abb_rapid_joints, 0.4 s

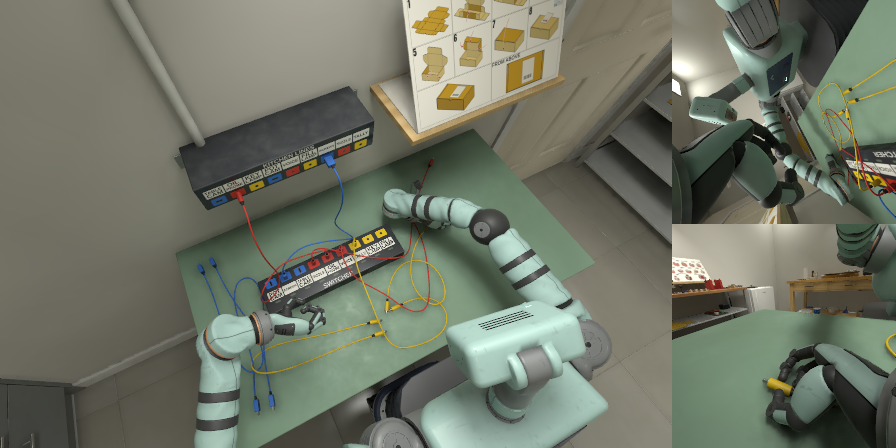R joints 119 26 -131 53 -120 145 -18, 593 -257 810, 15 -73 -67, -98 -20 0, 4, tips 15 26 90, 20 47 90, 5 37 61. L joints 106 112 -69 109 -33 87 14, 451 254 1076, 56 -66 -50, 77 64 0, 13, tips 14 -21 91, 15 -57 92, 5 -37 63. Torso joints 107. Base. Camera 244 268 1806, 43 -18 -88, -43 -90 -3
T_ROB_R: MoveAbsJ [118.6,26.2,-131.1,53.0,-120.5,144.9,-18.2], vmax, fine, tool0;
T_ROB_R: g_MoveTo 3.5;
T_ROB_R: Set_thumb [14.6,25.8,90.2];
T_ROB_R: Set_index [19.7,46.6,89.7];
T_ROB_R: Set_middle [5.4,37.2,60.6];
T_ROB_L: MoveAbsJ [105.9,111.9,-69.1,109.0,-32.6,87.3,14.0], vmax, fine, tool0;
T_ROB_L: g_MoveTo 12.9;
T_ROB_L: Set_thumb [14.1,-21.4,90.5];
T_ROB_L: Set_index [14.6,-56.9,91.8];
T_ROB_L: Set_middle [5.1,-36.9,62.9];
Set_torso [107.0];
Set_base [0.0,0.0,0.0];

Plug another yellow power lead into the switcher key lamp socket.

T_ROB_R: MoveAbsJ [118.5,26.1,-131.2,52.8,-120.5,144.9,-18.4], vmax, fine, tool0;
T_ROB_R: g_MoveTo 0.0;
T_ROB_R: Set_thumb [17.5,43.4,80.4];
T_ROB_R: Set_index [18.9,34.7,82.0];
T_ROB_R: Set_middle [5.4,37.3,57.1];
T_ROB_L: MoveAbsJ [105.9,111.7,-69.1,108.9,-32.7,87.3,14.1], vmax, fine, tool0;
T_ROB_L: g_MoveTo 13.5;
T_ROB_L: Set_thumb [13.7,-21.2,90.4];
T_ROB_L: Set_index [14.4,-56.4,91.8];
T_ROB_L: Set_middle [5.0,-37.0,63.6];
Set_base [0.0,0.1,0.0];
